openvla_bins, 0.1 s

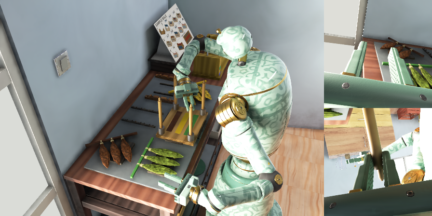R 140 1 1519, 19 90 -39, 98 -15 12, 16. L 10 277 1205, -86 -28 43, 51 -54 67, 36. Base. Camera 1156, -5 -79 -60

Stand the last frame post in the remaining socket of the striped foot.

128 128 128 128 128 128 83 128 128 128 128 128 128 84 128 128 128
